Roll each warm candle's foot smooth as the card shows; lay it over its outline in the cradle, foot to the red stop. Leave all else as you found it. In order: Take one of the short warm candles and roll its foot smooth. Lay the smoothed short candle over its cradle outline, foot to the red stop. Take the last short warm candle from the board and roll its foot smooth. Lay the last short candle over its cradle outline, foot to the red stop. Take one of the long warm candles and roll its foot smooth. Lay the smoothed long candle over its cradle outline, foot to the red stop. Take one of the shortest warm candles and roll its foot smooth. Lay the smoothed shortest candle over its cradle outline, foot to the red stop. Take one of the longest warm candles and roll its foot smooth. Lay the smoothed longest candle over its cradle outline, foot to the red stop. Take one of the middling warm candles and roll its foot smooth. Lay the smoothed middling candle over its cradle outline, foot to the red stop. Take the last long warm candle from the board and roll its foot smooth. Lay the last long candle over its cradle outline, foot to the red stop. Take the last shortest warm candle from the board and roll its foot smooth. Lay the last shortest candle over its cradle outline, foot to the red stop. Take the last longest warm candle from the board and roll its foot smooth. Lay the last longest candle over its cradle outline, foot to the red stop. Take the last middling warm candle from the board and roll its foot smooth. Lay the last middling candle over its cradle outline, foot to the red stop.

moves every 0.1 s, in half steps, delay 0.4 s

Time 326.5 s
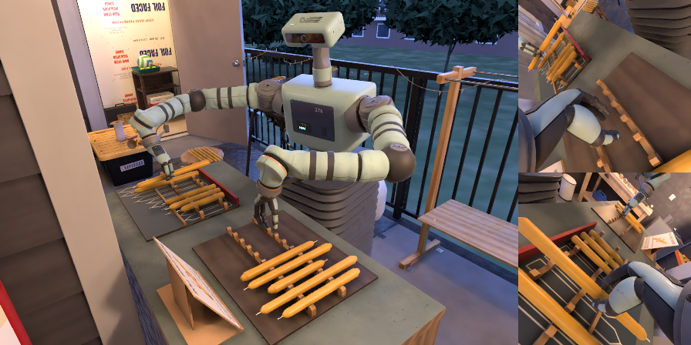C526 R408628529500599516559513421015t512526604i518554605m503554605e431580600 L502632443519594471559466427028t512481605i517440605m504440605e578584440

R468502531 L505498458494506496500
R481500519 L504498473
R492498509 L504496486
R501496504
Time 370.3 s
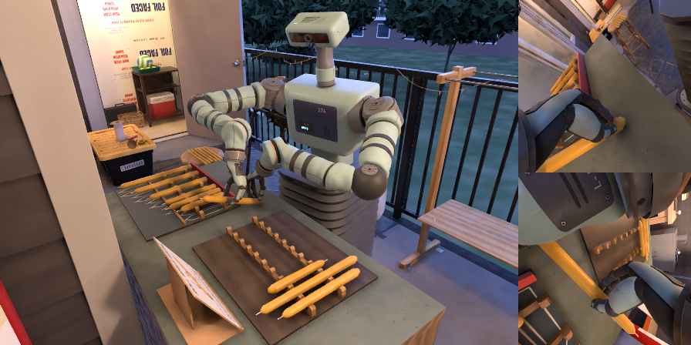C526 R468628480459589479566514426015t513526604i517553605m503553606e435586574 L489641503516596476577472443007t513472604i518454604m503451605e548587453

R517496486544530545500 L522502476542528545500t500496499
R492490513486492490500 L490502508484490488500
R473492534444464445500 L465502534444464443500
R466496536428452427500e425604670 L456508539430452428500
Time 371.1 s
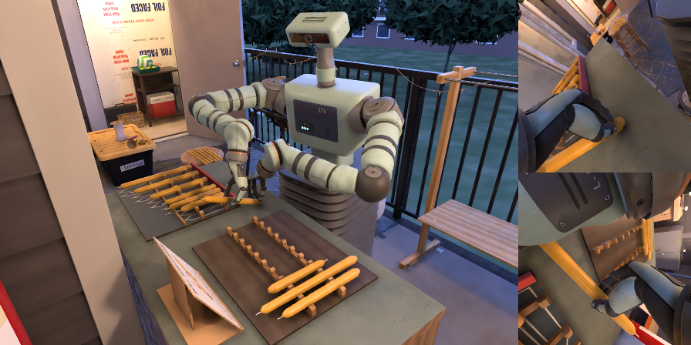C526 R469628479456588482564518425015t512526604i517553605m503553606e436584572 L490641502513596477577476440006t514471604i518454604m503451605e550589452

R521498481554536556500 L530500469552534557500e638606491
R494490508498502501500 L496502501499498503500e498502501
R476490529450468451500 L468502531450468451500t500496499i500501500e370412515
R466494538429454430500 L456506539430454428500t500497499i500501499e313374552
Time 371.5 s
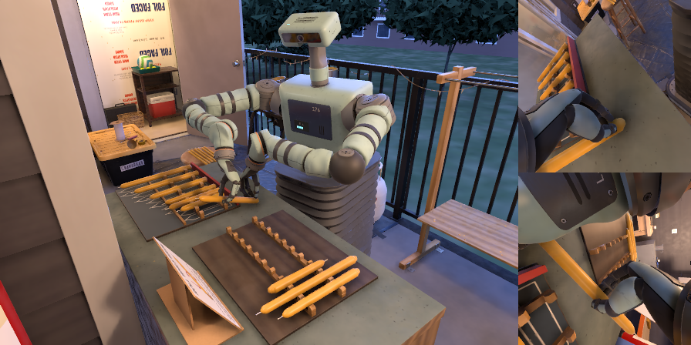C526 R469628478445583496556533424015t512526604i517553605m503553606e445573553 L491640502500599489573492433005t514469604i518454604m503450606e571603446

R473498526439462440500 L469506527440460439500e346394569
R498498501492496496500 L503498497492496496500i500499500
R525498479548532550500 L532492475548532550500
R538498467571546570500 L546496462572546571500
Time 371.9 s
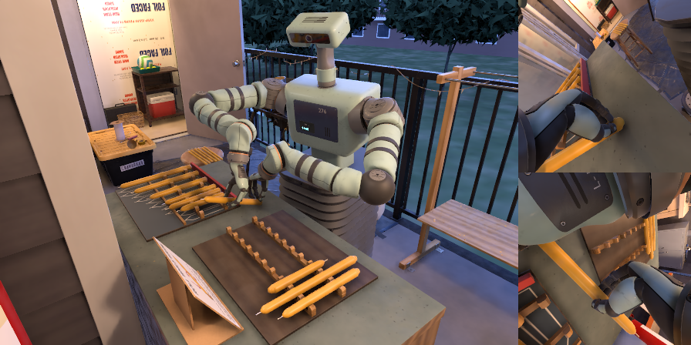C526 R469627479453587486562522425015t512526604i517553605m503553606e436583570 L490641502509598480576480438006t514471604i518455604m503450605e552590451

R528498476563542564500 L535500466561540564500
R501492504509508514500 L501502496509506514500
R479490526455472458500 L473502526457470457500
R464494539431456430500 L459504541434456431500i500501500
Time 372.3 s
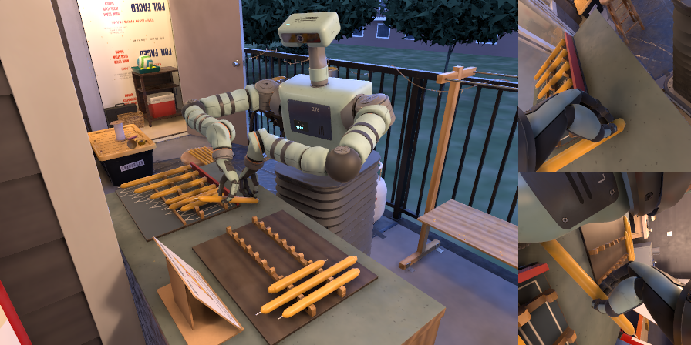C526 R469628479447585493557530424015t512526604i517553605m503553606e444574555 L490640502503599486574488434004t514469604i518454604m503450605e569601446

R469498529434456433500 L464508531434456433500t499495499
R495496504482488485500 L494500502482488485500
R520496483539528542500 L527492479539526544500e612584449
R538500467566544569500 L545494462568544568500e681636443
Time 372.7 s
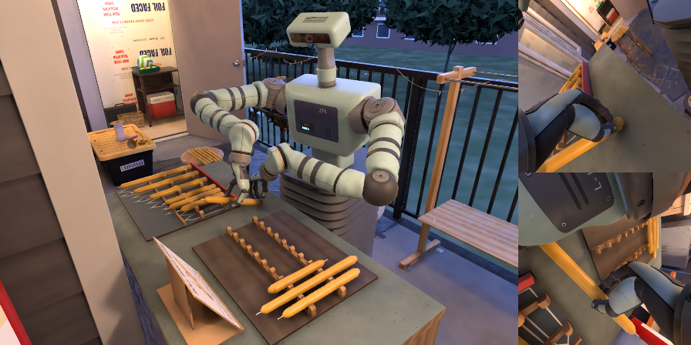C526 R470628478450586489560525424015t512526604i517553605m503553606e437582568 L491641502507598482576483437006t514471604i518454604m503450605e554591450

R531500473568546568500 L538500462566544569500e674628479
R504494499523516524500 L507502489521514525500
R482488523464478467500 L479502519464476467500i500501500
R468494538434458433500 L460504540437458434500i500501500
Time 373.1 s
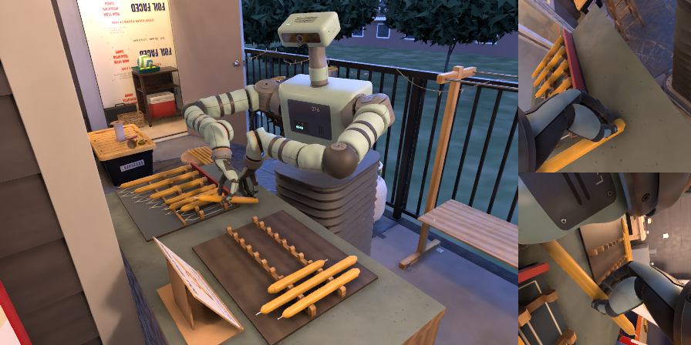C526 R469629478443582498554535424015t512526604i517553605m503553606e443575556 L491640501498600490573495432004t514469604i518454604m503449606e567600446

R469498533428452429500 L459508536430452428500
R489498510470482472500 L488502508470480472500
R515496487529522533500 L520492483530522534500
R536498469565542565500 L541492466565544565500
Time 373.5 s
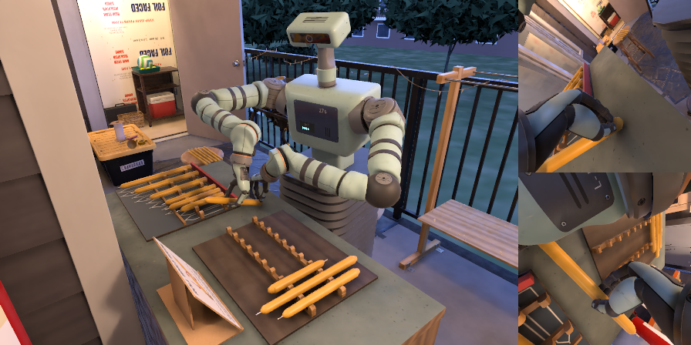C526 R470628478447585492558529424015t512526604i517553605m503553606e438581566 L491641501503599485575488435005t513470604i518455604m503450605e556593449

R534500468572546571500 L544500461572546571500t500496498i500499500
R510496492533522536500 L515502482533520536500t499498499
R487490519474486477500 L483502514474482479500
R469492535438460438500 L462504538440460438500t500497499
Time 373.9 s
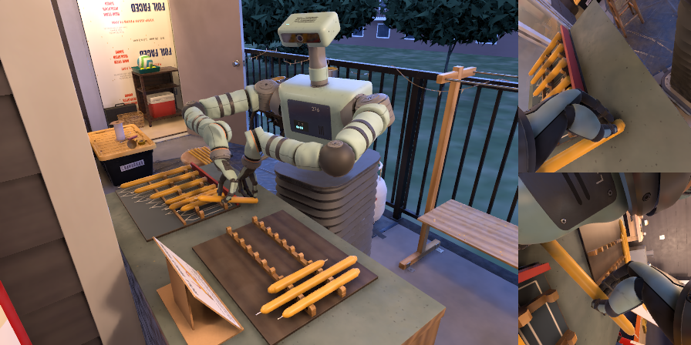C526 R468628480452587487562522424015t512526604i517553605m503553606e441577558 L489640503509598481576481438004t514469604i518455604m503450605e565598446

R466496536428452427500 L457506537428452427500t500495499i500501500m500503499
R482498516458474461500 L482502516458474461500
R511500490519514521500 L517490493519514521500t500491498e557544473
R530500476546528544500 L536484480546530544500t500494498
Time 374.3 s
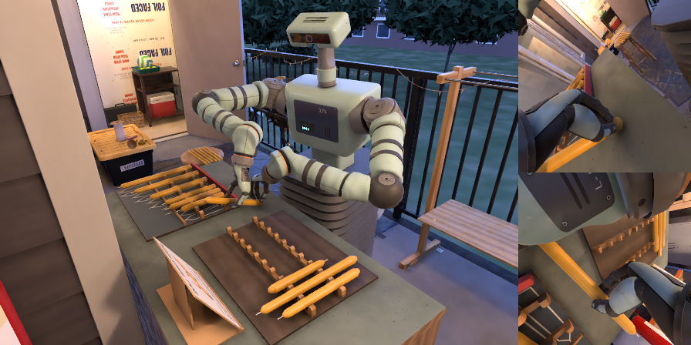C526 R471628477445583495556533424015t512526604i517553605m503553606e438579564 L492641501500599488574492433006t513471604i518454604m503450605e558594448

R525496479528518527500 L528484483528516527500
L504488507t500498499i500501499m501502499
L490492520500502500500t499505502i500497501m500499501
Lm500499501
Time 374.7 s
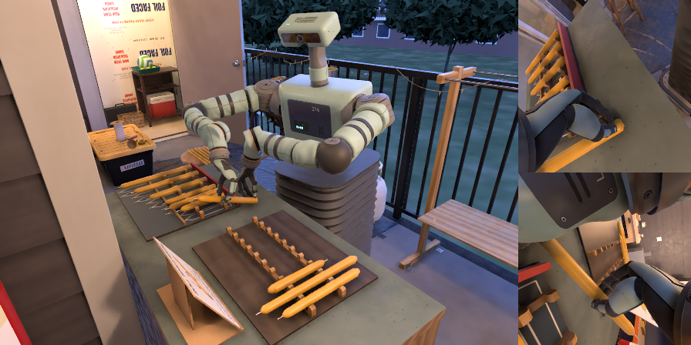C526 R469628479452587486562522425015t512526604i517553605m503553606e439580564 L490640502510597480576480438001t514466603i518454604m503451605e559593448

L501498502
hold
hold
hold
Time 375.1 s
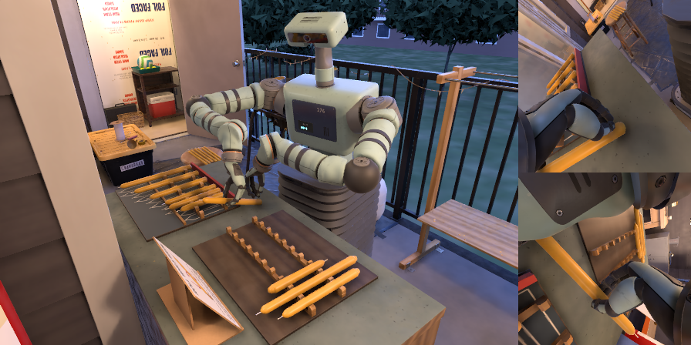C526 R469628479450586490559526424015t512526604i517553605m503553606e439579562 L490639504506598483575484436002t513467603i518453605m503452605e559594447

R503496501 L503496501
R504498501 L502498499
L502498499
hold
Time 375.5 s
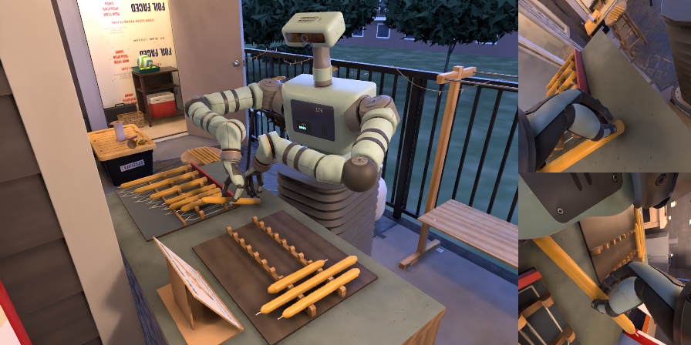C526 R469628478450586490560526424015t512526604i517553605m503553606e439578562 L491639503506598483575485436006t513470604i518452605m503451605e560594447

R502496499
hold
R503496501506502506500 L504498499504504505500
R506498498519514521500 L511500488519514521500
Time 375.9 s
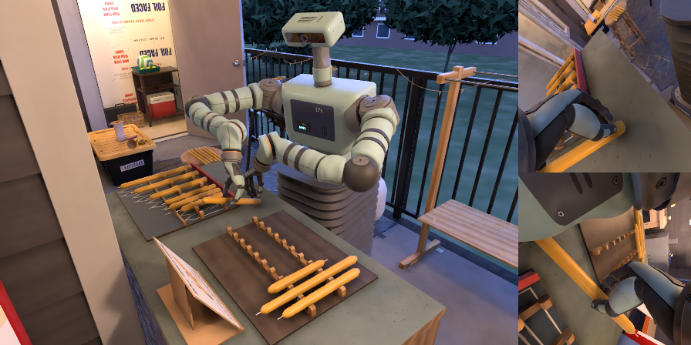C526 R470629478450586490560526424015t512526604i517553605m503553606e440579561 L491639503506598483575484436006t513470604i518452605m503451605e560594447

R510500492532524534500 L517504480534522535500
R515500487535524537500 L516510478535524537500
R510496492522514522500 L508512485520514523500
R496490508480486483500 L491504505480486483500
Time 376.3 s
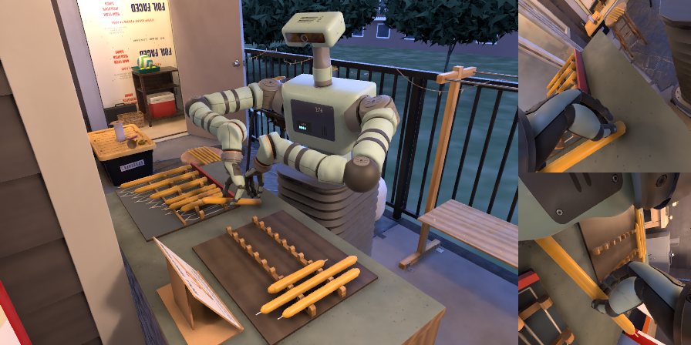C526 R469629478444583498554535423015t512526604i517553605m503553606e443575556 L491639502499599489573494432006t513470604i518452605m503451605e566598446

R482488523443462447500 L474502523445462446500
R472494530428454429500 L462506533429452430500m500504499
R476498523439460440500 L470506524439458440500
R497496503492496496500 L500498500492496496500t500495499
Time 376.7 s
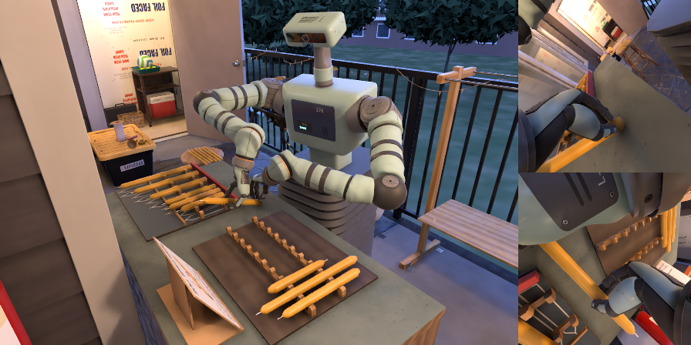C526 R472628476433573515541553425015t512526604i517553605m503553606e447572550 L493641499484599505566514426008t513470605i518451605m503448606e573604445

R520496483547532548500 L529490478548532550500e633598442
R536498467568546568500 L545494462568546568500t500494499m501500500
R530498476563542564500 L537500465563542564500t499495498
R504492501514510518500 L506500494514510518500t499495499
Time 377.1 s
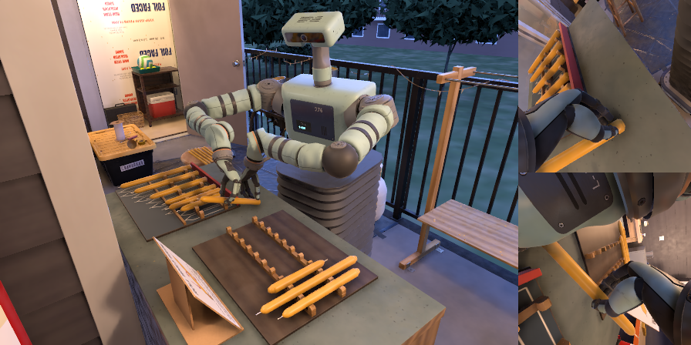C526 R467629480470589467572498430015t512526604i517553605m503553605e436586572 L488641504528589465577457453010t513474605i518451605m503451605e549586452

R484488522461476464500 L476500523463474464500t499496499m500503499
R467492536435458435500 L460504538437458434500
R470498531428452429500 L462508533431452430500m499504498
R490498509470480472500 L490502508470480472500
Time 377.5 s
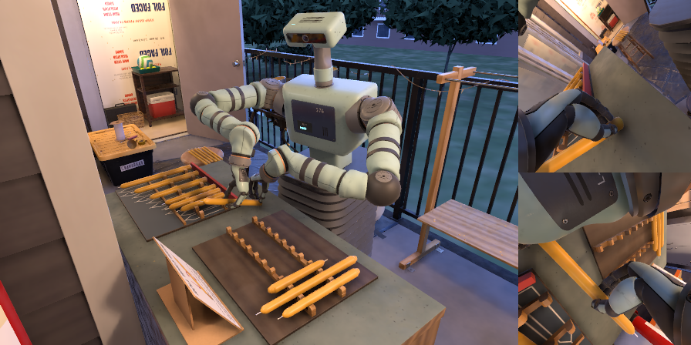C526 R472628475434574512542551425015t512526604i517553605m503553606e448571549 L494641498485599502567511427007t513470604i518451605m504448606e575605445

R515496487529522533500 L520494483529520533500m500501499
R536498469563542564500 L542494467565542565500e674626439
R534500470569546570500 L543500463570546572500t499494498m500501500e684636472
R512496492536526539500 L517502482536524541500e596570496
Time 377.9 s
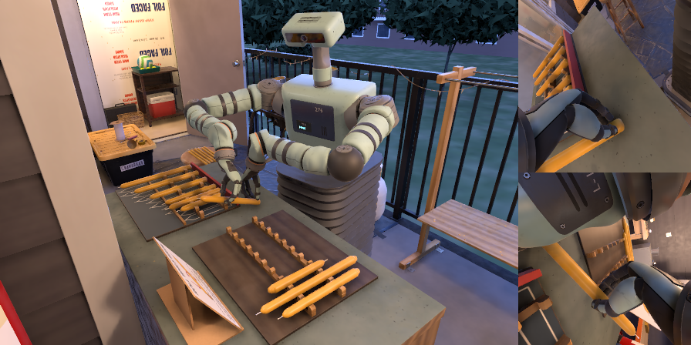C526 R467628481469589467571499430015t512526604i516553605m503553605e435587574 L487641503528590466577458452008t513472605i518451605m503452605e547584453

R490490516480488483500 L487500511480488483500e454470502
R474492531444462443500 L467502534444464443500m500505499
R469496533430452428500e425602663 L459506536431452430500t500498500m501505499
R480496517449466452500e463572613 L476504518450464451500m501504499
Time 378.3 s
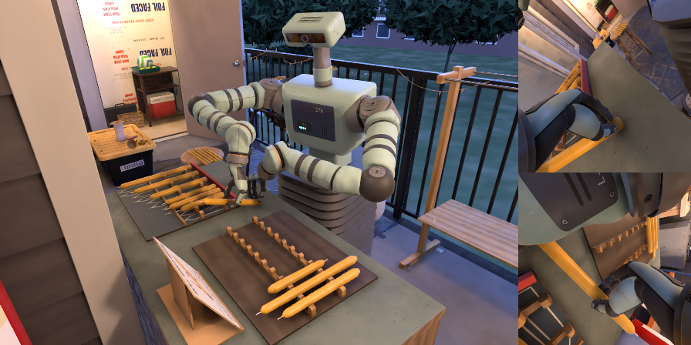C526 R472629476433573514541552425015t512526604i517553605m503553606e449571547 L494641498484599504567514427007t513469604i518451605m503448606e577606445

R507496496505506509500 L510498492507504508500
R529498478553536554500 L536494474556536555500m500501500
R536500467569546570500 L544496461569546570500t500494498m499500500
R523498480556538557500 L530502469555536558500
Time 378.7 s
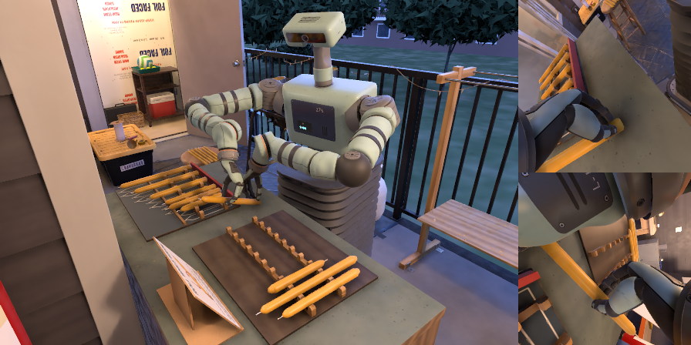C526 R468628480468590469571501429015t512526604i516553605m503553605e435587575 L488641503525591467577460451008t513472605i518451605m504452605e546584454

R498492507504504507500 L498502501504502507500
R480490528454470456500t504519493i501487495 L473502526456470455500
R467494536432456432500 L459504536434456433500t499499500m500506498
R473496528432456434500 L467506528435454435500t499497499
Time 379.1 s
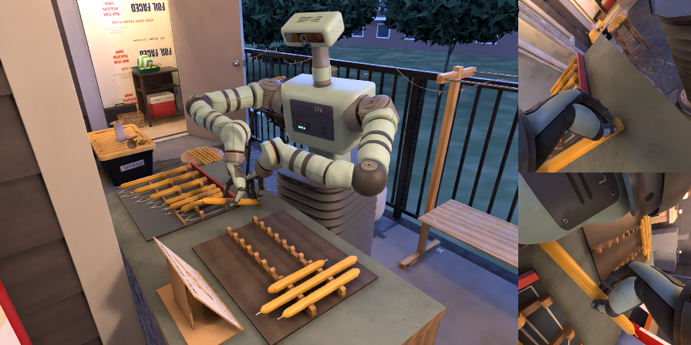C526 R471629476435576510545548425015t512526604i517553605m503553605e450570547 L493641499487599500568508427006t513468604i518451605m503449606e577605445

R497498505482488485500 L497498505482488485500t499495499m501503499
R520502483538524538500 L527488487539526536500t499493498m501499500e602576450
R530498476542526539500 L536484480542528539500
R519494488518512517500 L520486491519510519500m500499500
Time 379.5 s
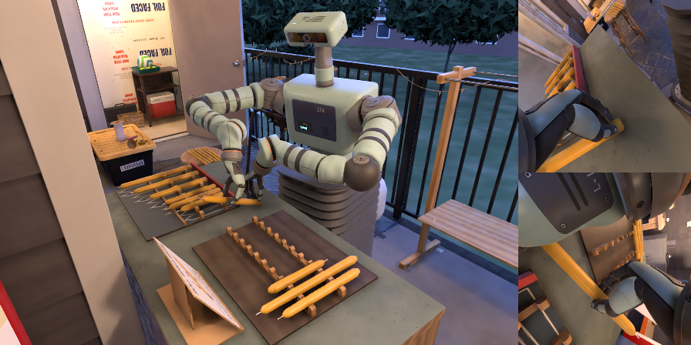C526 R468628479464589473569506428015t513525604i518553605m503553605e435587575 L489641502521593470577465447009t513473605i518451605m503452605e546583454

L498490513505502503500t500500501
Lt500503501
hold
hold
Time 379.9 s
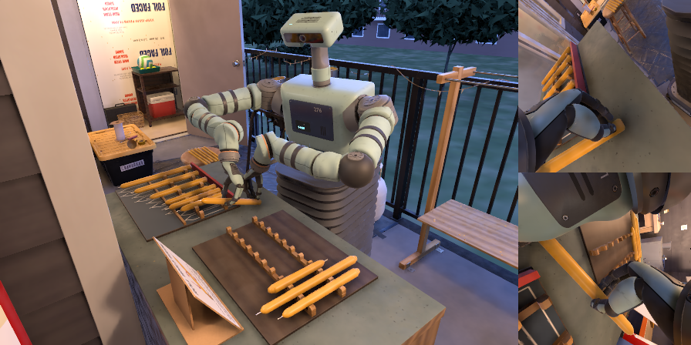C526 R471628477450586490560526424015t514525604i519553605m504553605e440578561 L492639500506598482576484437003t512467603i518451605m504452605e561594447

hold
hold
L511490494t501506500i500495500m500495500
R499494504 L517482488t501511500i500489500m500489500
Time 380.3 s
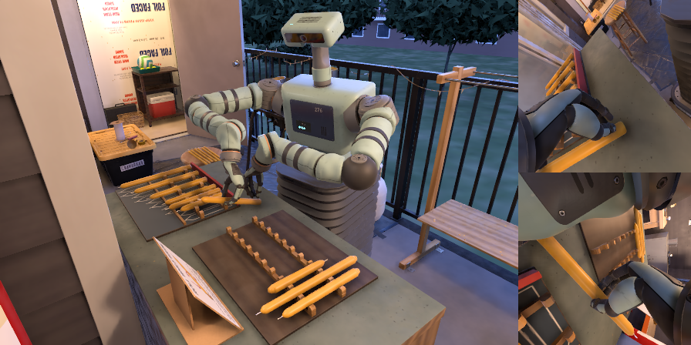C526 R469629479450586490560526424015t514525604i519553605m504553605e440578562 L490639503507598482575483436005t512469604i518451605m504451605e560593447

R496494506499500492500t501519493 L527472474t500510500
R494494506500502481500 L537466459500502500500
R488492508501502470500 L538472443499504496500
R481490512500502460500 L532482429498504494500
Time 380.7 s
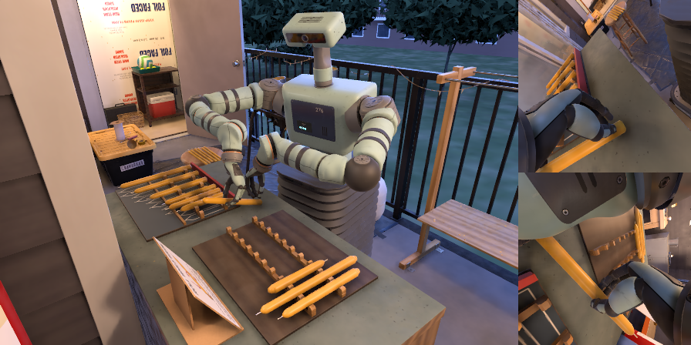C526 R470628478450586490560526424015t514525604i519553605m504553605e440578561 L493638501506598483575484436011t513472604i518449605m504449605e563592445

R478492516498502456500 L524490419496506493500
R475492514498504456500 L518494412495508491500
R467494521500504460500 L517498410495508491500
R457496531501502464500 L519498410494508494500
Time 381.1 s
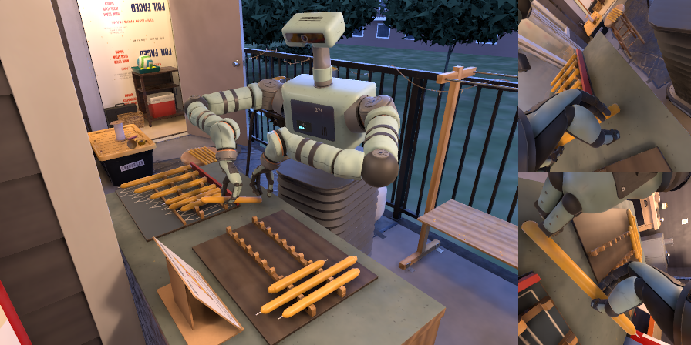C526 R468628479466593491563515424015t513525604i519553605m504553605e437580568 L500632490507598482574483435027t513480604i518440605m504441605e575587441

R434498549500502475500 L519496410494508494500
R412498564499500485500 L519498410495506491500
R402500574501500489500 L517498410495506491500
R399502577501500491500 L517498410493508492500
